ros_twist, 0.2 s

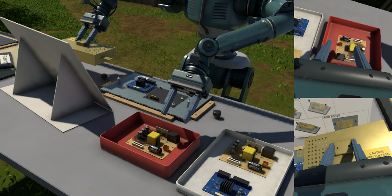R 515 -338 149, 76 0 -65, 0 -100 0, 43. L 717 218 99, 74 2 -67, 1 -100 -1, 58. Base. Camera 1392 586 520, -74 -51 -44, -58 81 3

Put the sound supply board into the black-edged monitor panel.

right_twist: {linear: {x: 0.000, y: 0.000, z: 0.000}, angular: {x: 0.00, y: 0.00, z: 0.00}}
right_gripper: {position: 0.033}
left_twist: {linear: {x: -0.097, y: 0.208, z: 0.000}, angular: {x: -0.01, y: -0.02, z: 0.00}}
left_gripper: {position: 0.061}
cmd_vel: {linear: {x: 0.000, y: 0.000}, angular: {z: 0.00}}
